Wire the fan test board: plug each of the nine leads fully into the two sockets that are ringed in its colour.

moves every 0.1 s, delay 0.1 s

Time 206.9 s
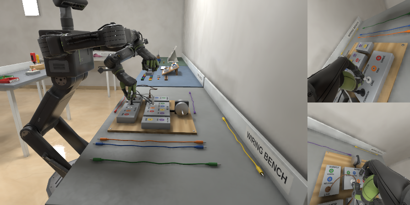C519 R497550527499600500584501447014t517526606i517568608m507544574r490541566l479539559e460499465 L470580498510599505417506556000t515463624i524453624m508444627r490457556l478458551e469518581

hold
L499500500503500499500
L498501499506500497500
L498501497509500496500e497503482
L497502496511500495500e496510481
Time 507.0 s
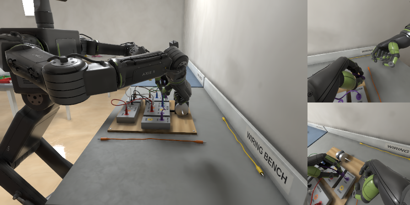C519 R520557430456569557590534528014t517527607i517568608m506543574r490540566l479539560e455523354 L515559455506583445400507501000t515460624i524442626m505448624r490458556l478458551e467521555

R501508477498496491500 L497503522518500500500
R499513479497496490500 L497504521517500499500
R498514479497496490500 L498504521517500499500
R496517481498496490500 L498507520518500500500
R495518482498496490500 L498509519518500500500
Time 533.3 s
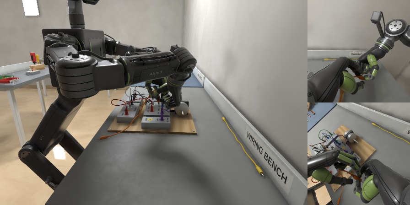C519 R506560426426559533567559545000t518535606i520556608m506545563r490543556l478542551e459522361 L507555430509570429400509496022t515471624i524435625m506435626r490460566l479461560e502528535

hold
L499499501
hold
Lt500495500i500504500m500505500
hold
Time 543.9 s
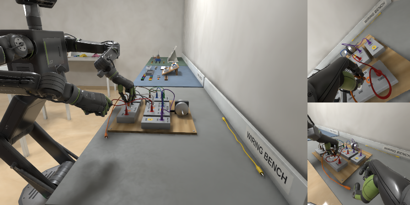C519 R449571423497583555595485527014t518526606i517568608m506544574r490540566l478539559e354522379 L469580486507600507400506506002t515463624i524447625m506444626r490457555l478458550e437519561

R497513500503505485500
R497512501503505487500
R497509501502504490500
R497505501501502493500
hold
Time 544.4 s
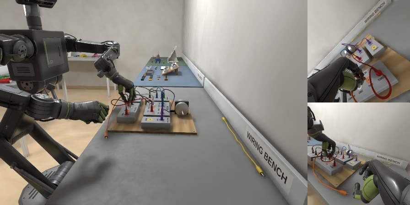C519 R449578423523578558590461517014t518526606i517568608m506544574r490540566l478539559e349521379 L469580486507600507400506506002t515463624i524447625m506444626r490457555l478458550e437519561

hold
R499498501
hold
L499499501
L499500500501500501500
L499502499502500502500
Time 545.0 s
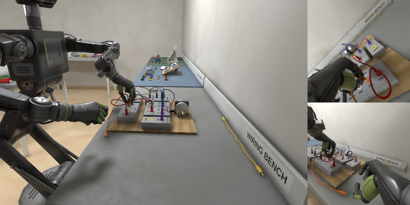C519 R449579423525577558589458517014t518526606i517568608m506544574r490540566l478539559e348523379 L469580486507600507400506506002t515463624i524447625m506444626r490457555l478458550e437519561

L499504499503500502500
L500505499504500502500
L500505499
L499504500502500501500
L499504501
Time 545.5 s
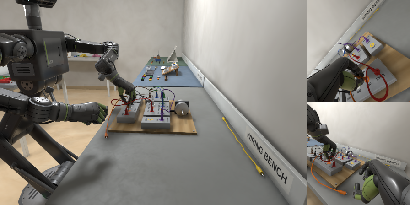C519 R449579423525577559589458517014t518526606i517568608m506544574r490540566l478539559e348523379 L469583485503599512400502507002t515463624i524447625m506444626r490457555l478458550e437520557

L499504502
L499503502
L499502502t502486496
L499502501t502484494i498507497m500508496
Lt502482494i498508497m500509496
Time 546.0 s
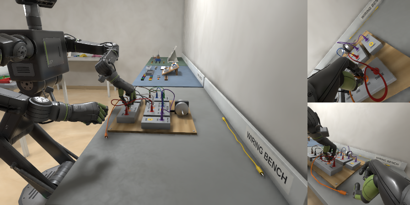C519 R449578423525577558589458517014t518526606i517568608m506544574r490540566l478539559e348523379 L469584485503599513400502507002t515463624i524448625m506444626r490457555l478458550e437521556

Lt502481493m499510496
Li497509496
Lm499510495
L499501502
L499503502
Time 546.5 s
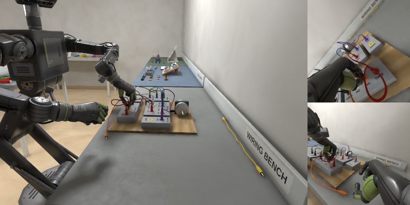C519 R449579423525577558589458517014t518526606i517568608m506544574r490540566l478539559e348523379 L469585485503599513400502506001t515462624i523447625m506444626r490457555l478458550e437521556

L498506503500500501500
L498508503
L498509503
L498511503501500501500
L499511504
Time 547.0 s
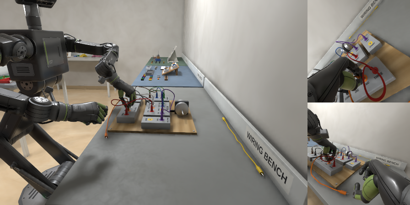C519 R448578423525577559589458517014t518526606i517568608m506544574r490540566l478539559e348523379 L469586485503599513400502507001t515462624i523447625m506444625r490457555l478458550e436522557

R500499501 L499510505
hold
Li498508497
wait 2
R500501503497501501500t500501500i500499500e500500500 Lt501488496i499505498m500507497
R501503505494501503500t500504499i501496499m500500499r500500499l501500499e503495499 L499508504t500497499i500501499m500502499
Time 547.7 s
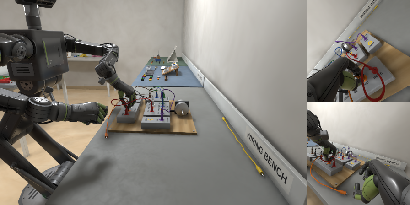C519 R448579423525577558589458517014t518526606i517568608m506544574r490540566l478539559e348523379 L469587485503599513400502507001t515462624i523447625m506444625r490457555l478458550e436523556

R502505506492501504500t500502499i500498499m499500500r500500501l501500500 L499507504t500502500i500499500m500499500
R502507507489501505500t500505499i501495498m500500498r500500498l500500499 L499506504t500504500i500497500m500497500
R501507507488502506500t500500501i500499500m500500501r500500501l500500501 L499503503t500506500i500493500m500493500r500501501l500500501
R500504507490502505500t500503499i500496499m500500499r500500498l500500499 Lt500510500i500489500m500490500r500502504l500502504
R500503507491501504500t500498501i499502502m500500502r500500501l500500501 L498498502t500506500i500489500m500493500l501502506
